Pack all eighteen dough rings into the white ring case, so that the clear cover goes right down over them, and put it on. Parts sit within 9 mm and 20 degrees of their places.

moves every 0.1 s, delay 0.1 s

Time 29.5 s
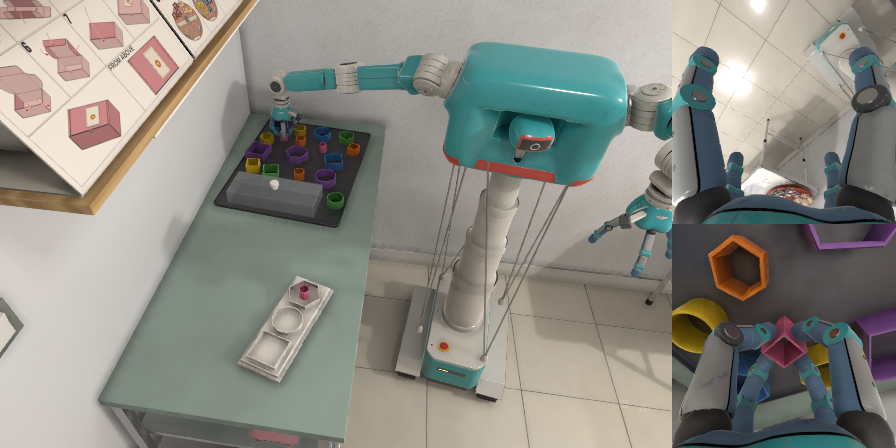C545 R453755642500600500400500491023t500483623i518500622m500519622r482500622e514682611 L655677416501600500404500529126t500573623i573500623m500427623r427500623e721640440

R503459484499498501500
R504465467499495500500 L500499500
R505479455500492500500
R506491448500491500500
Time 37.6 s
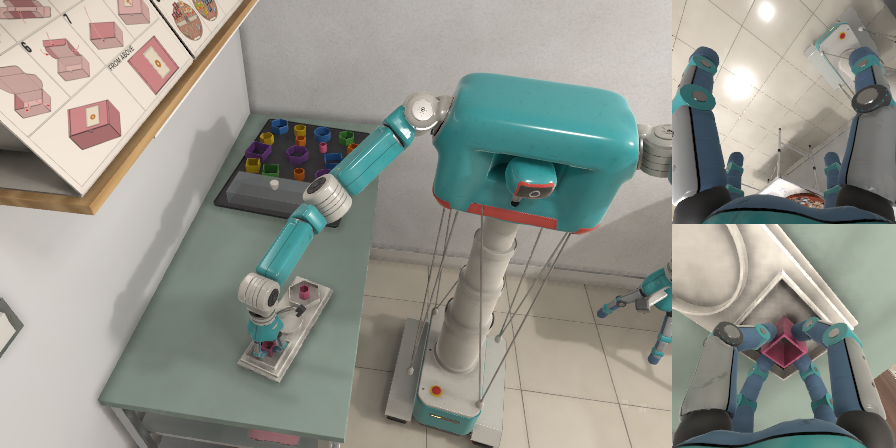C545 R461756407500600500456500410023t500483622i518500622m500519622r482500622e498689468 L641677369500600500404500528126t500573623i573500623m500427623r427500623e707640394

Rt500508496i489501495m499488494r511501495
R500499501t500503499i496500499m500496499r504500499
R500499501500499500500t500499500i501500500m500501500r499500500
Rt500498500i502500500m500502500r498500500
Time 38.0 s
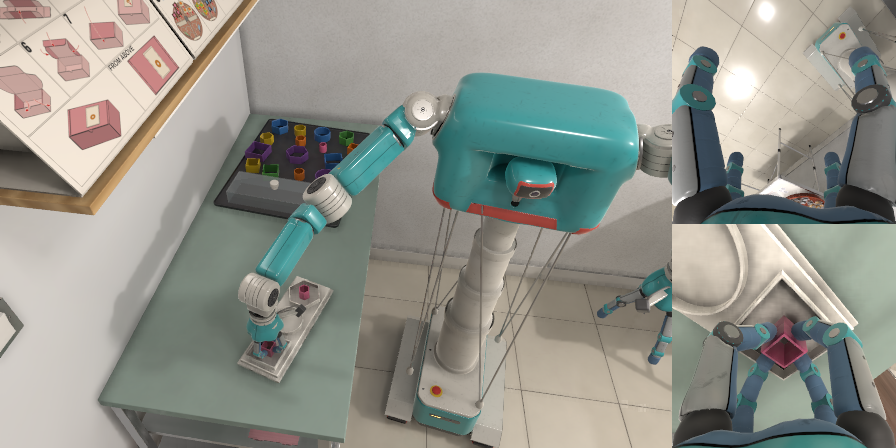C545 R461756407500600500456500410024t500482623i518500623m500519623r481500623e498689468 L641677369500600500404500528126t500573623i573500623m500427623r427500623e707640394

R500497501500500500500t500497500i503500500m500503500r497500500
R500491501500501500500t500496500i504500500m500504500r496500500
R500482501t500495500i505500500m500505500r495500500
R501470506t500496500
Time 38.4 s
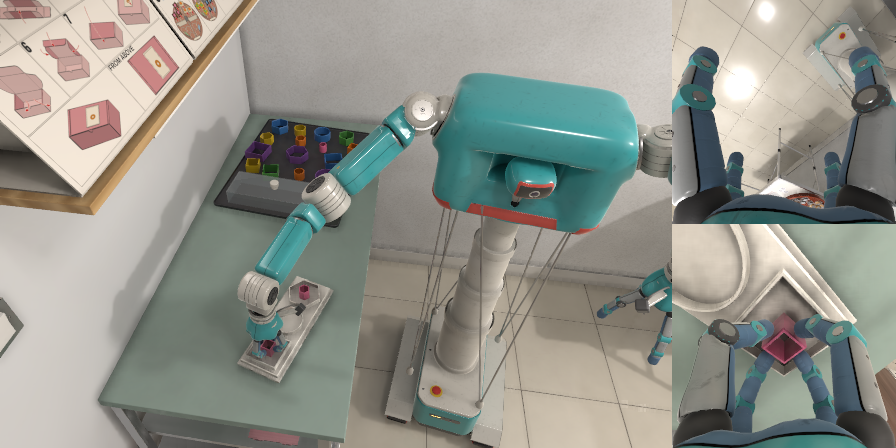C545 R461754407500600500456500410031t500478623i522500623m500523623r477500623e497689469 L640677369500600500404500528126t500573623i573500623m500427623r427500623e707640394

R502464513t500497500i503500500
R504470529500501500500
R506480544
R507490553500502499500i501500500
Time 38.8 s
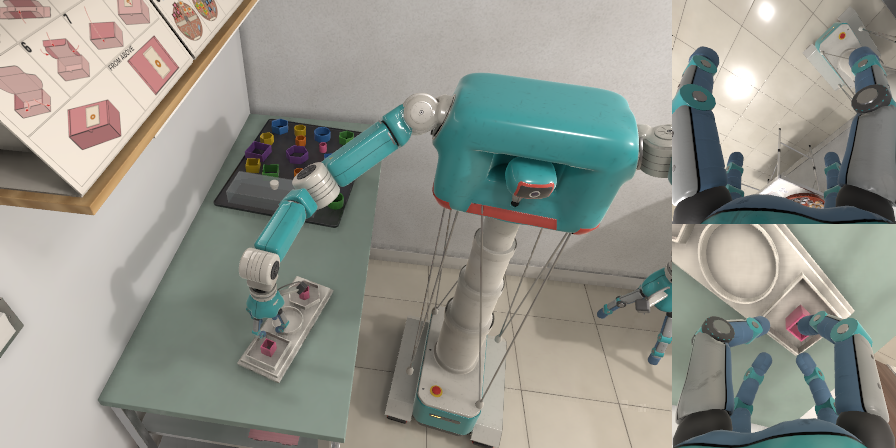C545 R462741416499600500455500410038t500474623i525500623m500526623r474500623e490689480 L640677369500600500404500528126t500573623i573500623m500427623r427500623e707640394

R507496555500502499500
R507499555500502499500
R507499554500502500500
R508499554500502500500
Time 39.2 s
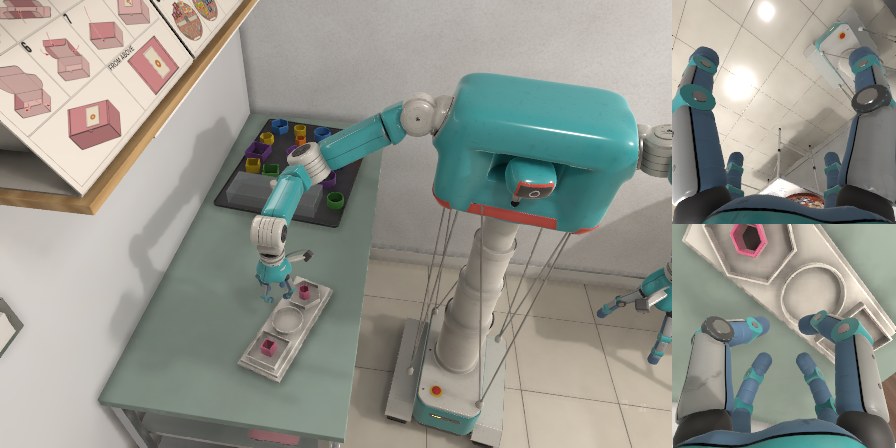C545 R465740440500600500453500412038t500474623i526500623m500526623r474500623e485692506 L640677369501600500404500528126t500573623i573500623m500427623r427500623e706640393

R508499553500502499500
R507499553500502499500
R507499554501502500500
R507499554501502500500
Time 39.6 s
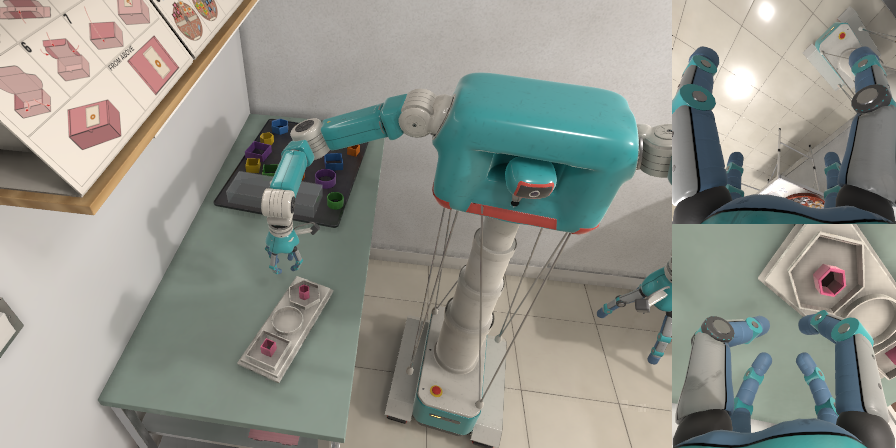C545 R468740463499600500450499413038t500474623i526500623m500526623r474500623e485688531 L640677369501600500404500528126t500573623i573500623m500427623r427500623e706640393

R507499553500502499500
R507499554500502499500
R507499554500502500500
R507499554501502500500
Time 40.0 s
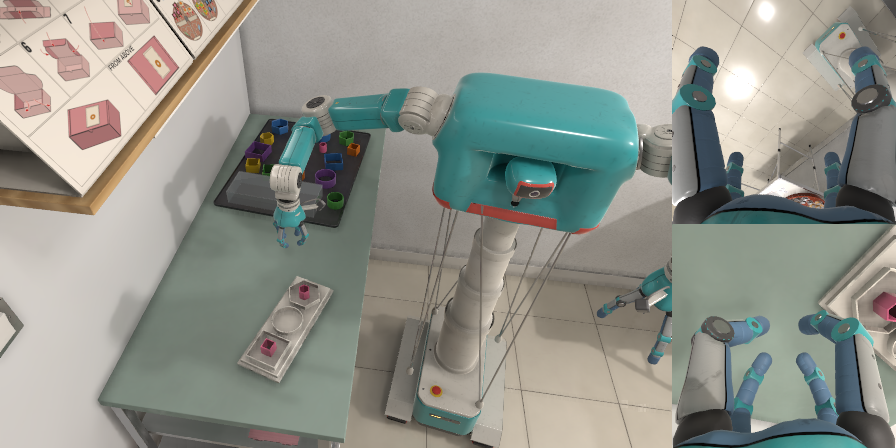C545 R472740486500600500448500415038t500474623i526500623m500526623r474500623e492683553 L640677369501600500404500528126t500573623i573500623m500427623r427500623e706640393

R507500554501502500500
R507500553500502500500
R507499553500502500500e539498536
R507499553e546512530
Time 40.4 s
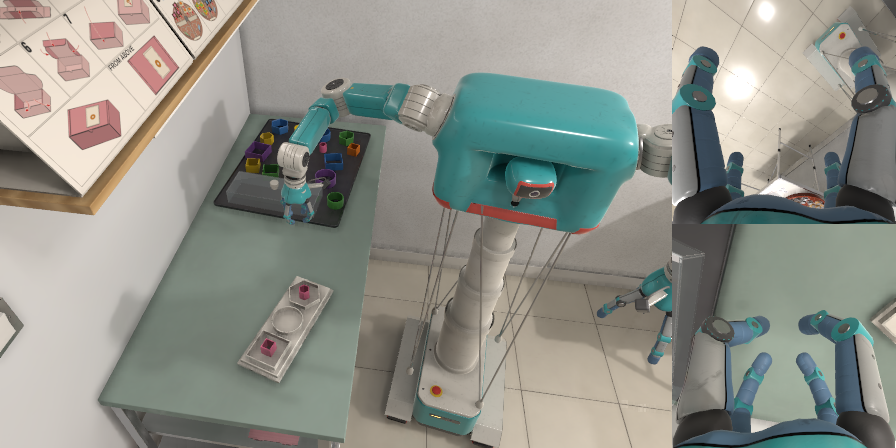C545 R475740509500600499446500416038t500474623i526500623m500526623r474500623e506679572 L640677369501600500404500528126t500573623i573500623m500427623r427500623e706640393

R507499554501502500500e552522525
R508500553e552525517
R508500553500502500500e549518513
R508500553500502500500e545513510
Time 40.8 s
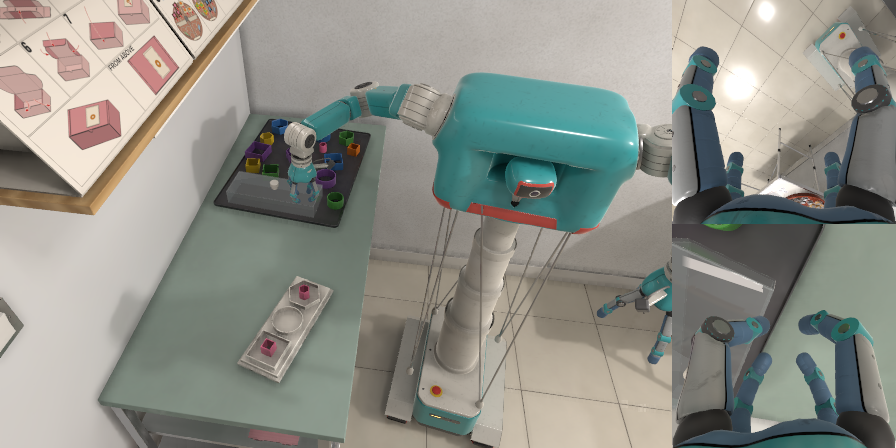C545 R478740533500600500444500417038t500474623i526500623m500526623r474500623e527686583 L641677369501600500404500528126t500573623i573500623m500427623r427500623e707640393

R508499553501502500500e539505509
R507499552501502500500e535505505
R507499553e532508501
R507500553500502500500e528507500
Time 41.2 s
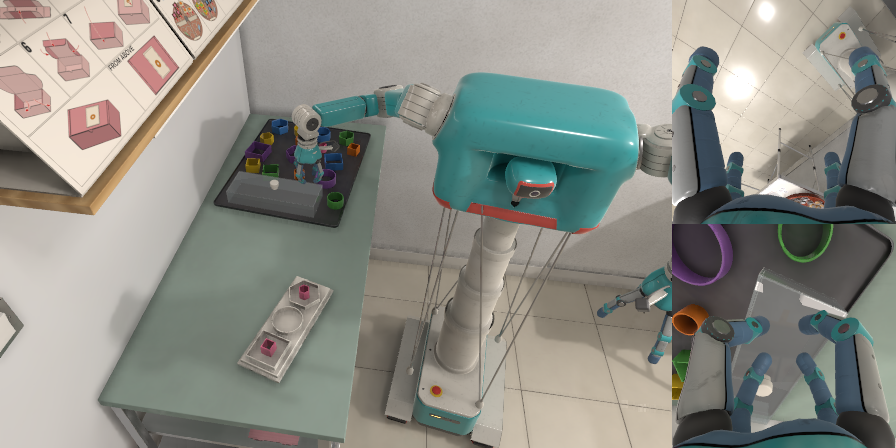C545 R481740556500600500441500419038t500474623i526500623m500526623r474500623e545690587 L640677369500600500404500528126t500573623i573500623m500427623r427500623e707640393

R507500553e523505499
R508499553501502500500e519503499
R508499552501502500500e515499501
R507499553e510501500
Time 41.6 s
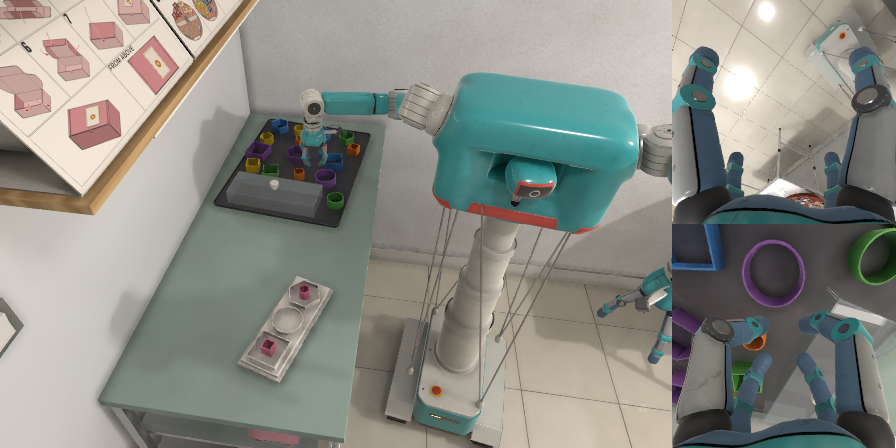C545 R485740580500600500439500421038t500474623i526500623m500526623r474500623e556692586 L640677369500600500404500528126t500573623i573500623m500427623r427500623e707640393

R507500553500502501500e506499500
R507500552e502499500
R507499553501502500500e497499501
R507501552501502500500e493495503
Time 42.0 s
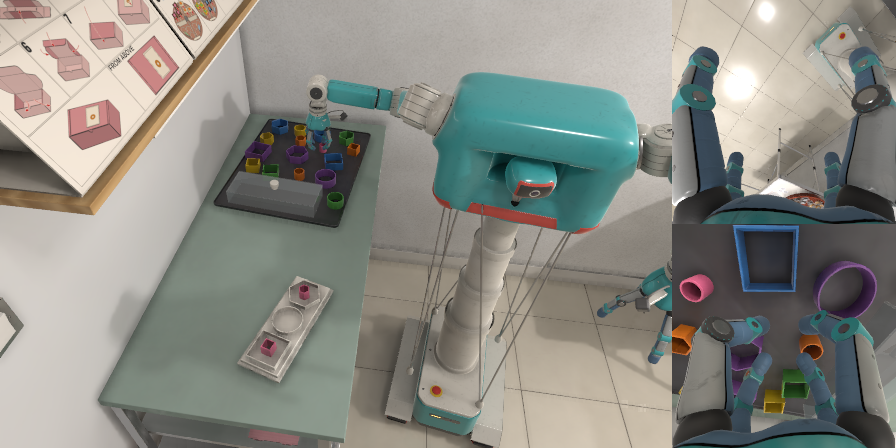C545 R488740603500600499437499422038t500474623i526500623m500526623r474500623e559691587 L641677369500600500404500528126t500573623i573500623m500427623r427500623e707640394

R507502551501502500500e490494503
R507508546e486499500
R505515537500501500500e484501499
R503517523
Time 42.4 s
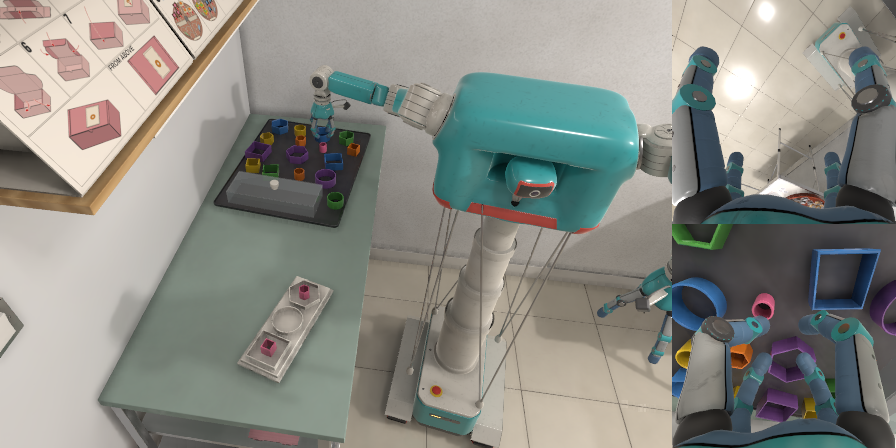C545 R491743624500600499435499424038t500474623i526500623m500526623r474500623e554690587 L641677369500600500404500528126t500573623i573500623m500427623r427500623e707640394

R501515510
R500509503
hold
R500499500
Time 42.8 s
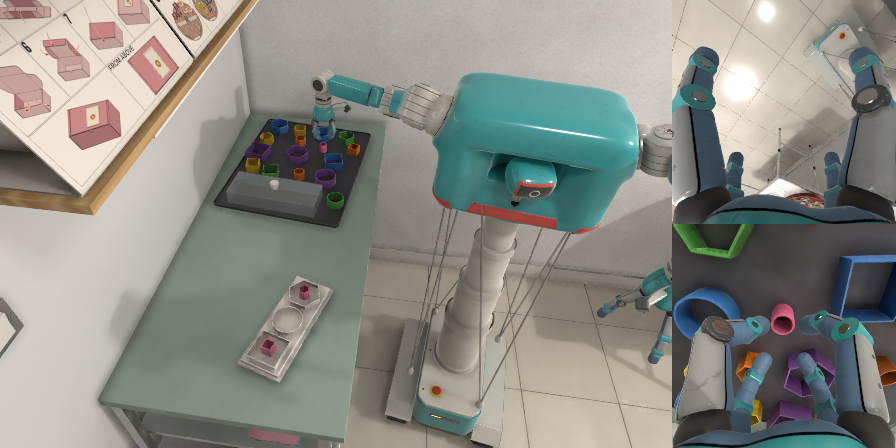C545 R491748629500600499435499424038t500474623i526500623m500526623r474500623e550691587 L641677369500600500404500528126t500573623i573500623m500427623r427500623e707640394

hold
R500500500
R499505500
R498512501
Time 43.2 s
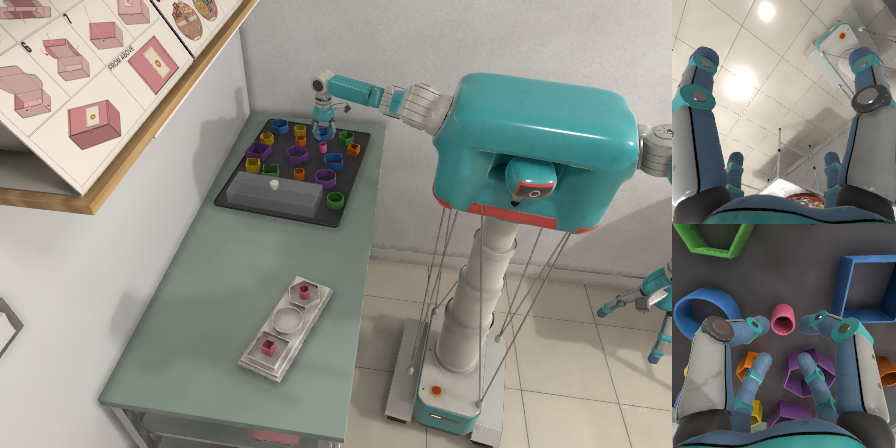C545 R491749629500600500435500424038t500474623i526500623m500526623r474500623e550691587 L641677369500600500404500528126t500573623i573500623m500427623r427500623e707640394

R498519501
R499523500
R500520500
R501513500
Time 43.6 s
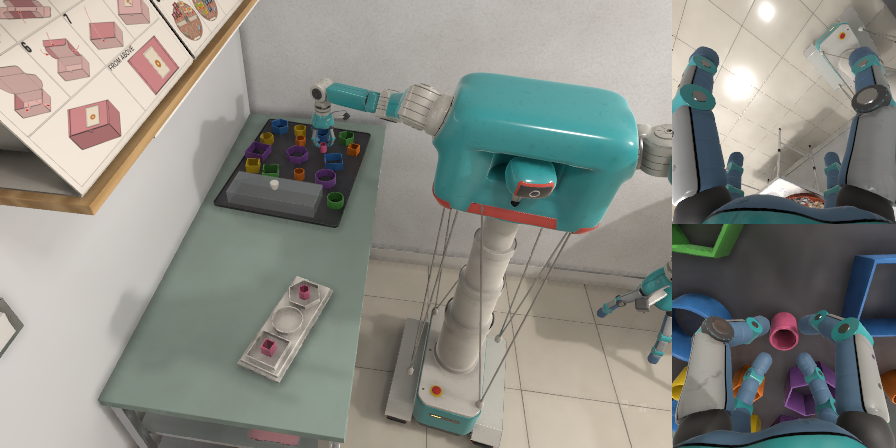C545 R490758629500600499435500424038t500474623i526500623m500526623r474500623e548693585 L640677369500600500404500528126t500573623i573500623m500427623r427500623e707640394

R500506500
hold
R500499500
hold
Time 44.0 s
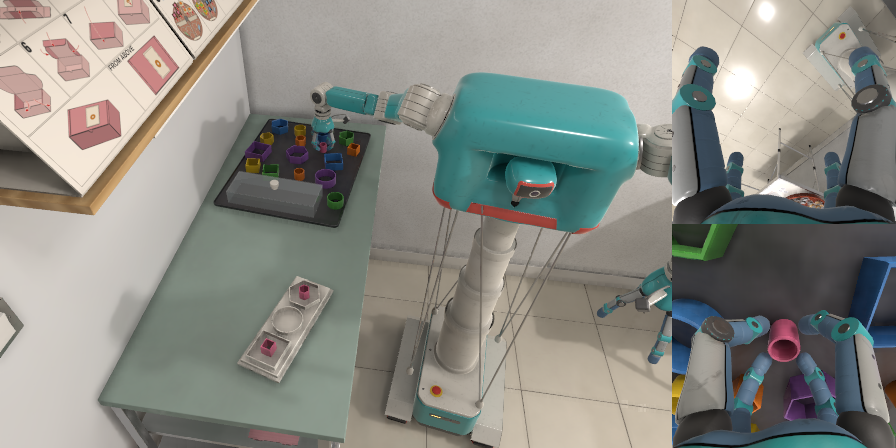C545 R490760629500600500435500424038t500474623i526500623m500526623r474500623e546694584 L641677369500600500404500528126t500573623i573500623m500427623r427500623e707640394

Rt500504500i496500500m500497500r503500500
Rt500511500i489500500m500489500r511500500
Rt500502499i496500499m500496499r504500499
Rt500502500i498500500m500498500r501500500
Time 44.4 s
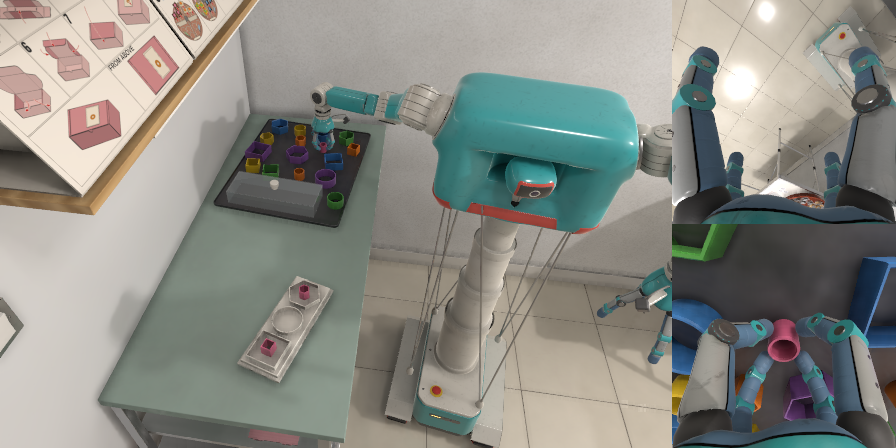C545 R490760629500600500435500424027t500480623i521500623m500521623r479500623e547694584 L641677369500600500404500528126t500573623i573500623m500427623r427500623e707640394

Ri495500500r500500501
Rt500499501i496500501m500501501r499500501
R500498500i495500500r499500500
R500491500t500503499i496500498m500496499r505500498
